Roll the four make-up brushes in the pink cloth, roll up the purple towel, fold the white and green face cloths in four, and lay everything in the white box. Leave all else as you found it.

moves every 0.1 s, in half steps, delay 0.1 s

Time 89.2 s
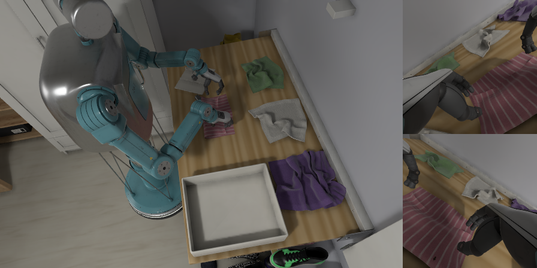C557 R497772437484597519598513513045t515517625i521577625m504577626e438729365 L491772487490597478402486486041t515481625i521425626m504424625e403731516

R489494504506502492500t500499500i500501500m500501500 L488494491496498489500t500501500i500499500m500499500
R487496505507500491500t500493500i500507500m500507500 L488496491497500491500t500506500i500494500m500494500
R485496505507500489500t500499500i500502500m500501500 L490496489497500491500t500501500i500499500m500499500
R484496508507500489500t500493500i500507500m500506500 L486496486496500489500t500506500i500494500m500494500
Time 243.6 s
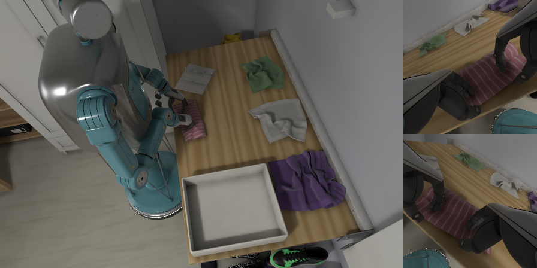C557 R451780442474595518595521525037t515525625i521569625m504585628e415733357 L443782469484594471406476474031t515476624i521431625m504429626e366729517

R486516497m498503501 L489504500
R483518495m499500501 L487502498m501501500
R481518494m499495500 L487502498
R478516493m500491500 L489500498
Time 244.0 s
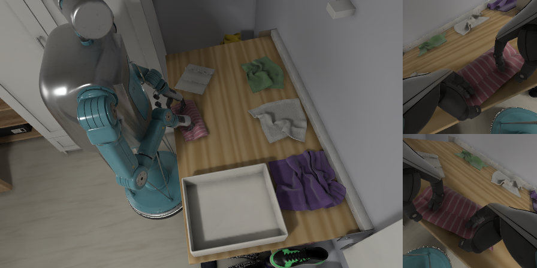C557 R449781441473595518594522526037t515525625i521569625m503583627e414733357 L440782468484594471406476474030t515476624i521431625m505431626e364729517

R478514493m500490500 L489498498
R481508494m500491500 L490496497
R486502497m500493500 L491494499m499500499
R491496499m500495499 L494490500
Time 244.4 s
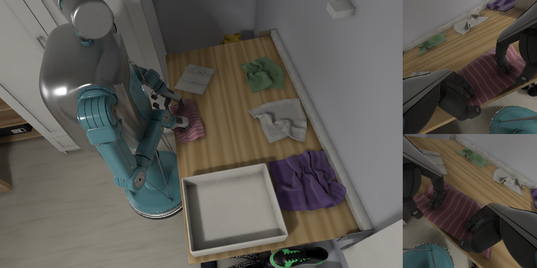C557 R446781440471594517594524525031t515525625i521569625m503572627e412733356 L438781468484594471406476474030t515476624i521431625m505431626e362728517

R496490499m500496499 L497488499
R500484500m501498499 L502484499
R502480499 L503482501
R505476502 L504476501
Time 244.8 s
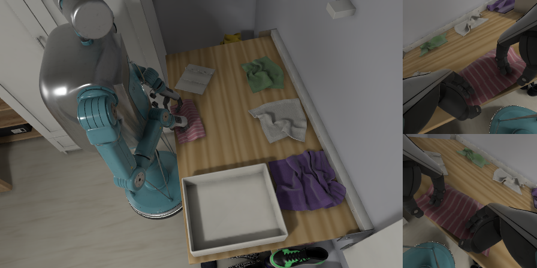C557 R445778440470594517593525525029t515525625i521569625m504569626e412733356 L438777468484594471406476474030t515476624i521431625m504431625e362728517

R507474502 L507474502
R507478502 L506478500
R504488501
L500498500
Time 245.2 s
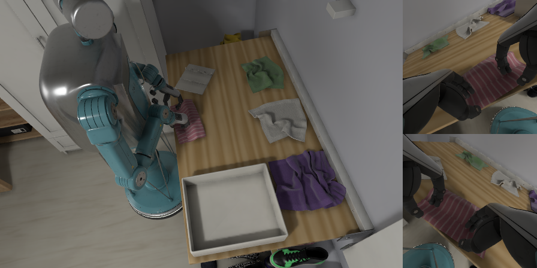C557 R447774441470594517593525525029t515525625i521569625m504569626e413733357 L439774468484594471406476474030t515476624i521431625m504431625e363728517

L500500500
hold
Rt500501500i500498500m500499500 Lt500498500i500501500m500502500
R504502494498500494500e506498494 L505500502505500496500t500496499i500502499m500501500
R513502489495500487500t500504500i500497500m500496500 L509500507511500490500t500499500i500502500
R520502484493500479500t500504499m500498499 L514502514518502485500t500499500i500501500
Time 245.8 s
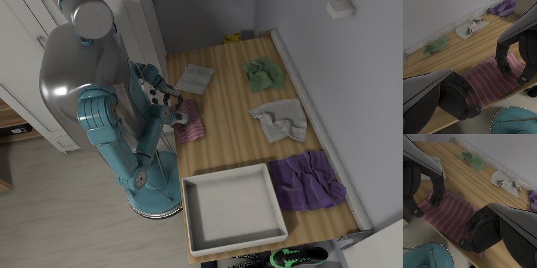C557 R448774439474595515594521525026t516526625i521567626m504567626e414733356 L440773469487596474406480474026t515473624i521432625m504432625e363728516

R523504481491500474500t500510498i500494499m500496499 L514506516522504484500t501492498i500505499m500502499
R523508481491500474500t500501500i500498500m500499500 L514510516521504482500t500500501i500501500m500501500
R521512482491500476500t500507498i500495498m500497499 L514512514517502483500t500498501i500503501m500504501
R516514486493500479500t499498500i500499500m500499500 L513514512516502486500t499500501
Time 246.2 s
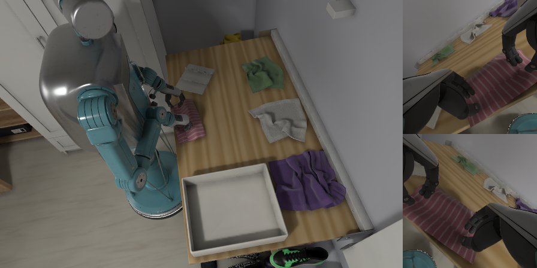C557 R453775436490599510597507524017t516532624i521564625m504565625e413733354 L443775472497599487404493474022t516471624i521435625m504433625e362728516

R513516489494500483500t500502500i500498500 L510516509512502487500t500496500i500504500m500504500
R510516492497498486500t501509498i500494499m500497499 L506518506509502488500t500497499m500501499e498496507
R506518494499498490500t500500501i500499501m500497501 L504518505507502491500t501489497i500508497m500504498
R503520497499500492500t500507498i500496499m500497499 L503520503504502494500t500499500i500501500m501500500
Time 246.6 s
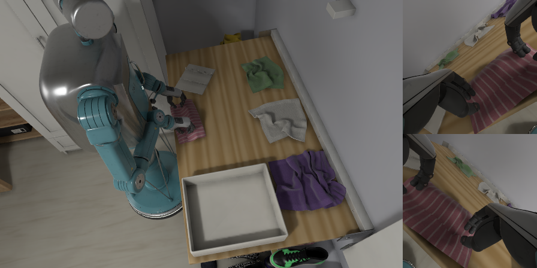C557 R456779434502600506597496525007t516538623i521559624m504561625e412732353 L446779475506600496403505475013t516467624i521439625m504437624e361728516

R499524498500500494500t499495502i500502501m500500501 L500524500501502496500t500493498i500505499m500503500
R498522501 L498522501t501488496i499507498m500504499
R500518500m500500501 L498516501501500497500t499503501i500498501m500501501
L500510500t500503501i500498500m500499500
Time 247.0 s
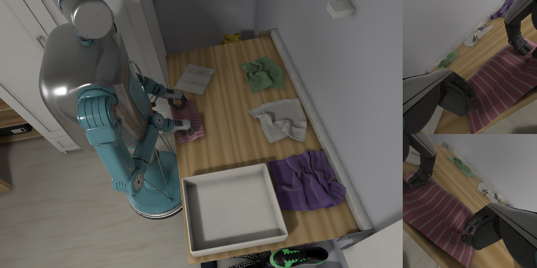C557 R456783433505600506597493525012t515534624i521560625m504561625e411732353 L446783475508600496403507476000t516458621i521445623m504440624e361727516

Rt500499500 Lt499509503i501494502m500499501
hold
Li500498501m500500501
hold
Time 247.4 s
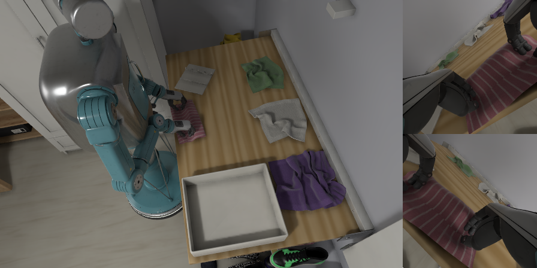C557 R456783433505600506597493525012t515533624i521560625m504561626e411732353 L446784475508600497403507476012t515466624i521439625m504439625e360728516

hold
hold
R500502500 L500502500
Rt501498500
L500504500
hold
R500502500 Lt500501500
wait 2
R498502501t500496501i500503500m500502500 Lt500504501i500498500m500497500
R496504499 L498502501
Rt500493501i500504500m500504500 L496504499t500507501i500496500m500495500
